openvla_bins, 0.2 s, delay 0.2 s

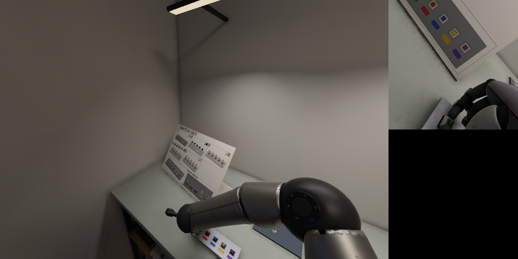R 27 376 540, -5 92 40, 62 -28 73, 5, tips 15 25 91, 16 48 92, 6 36 56, -8 35 50. Base. Camera 562, 0 -93 -36

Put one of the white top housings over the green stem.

129 121 125 128 128 129 27 128 126 128 128 131 128 128 128 128 128 128 128 128 128 128
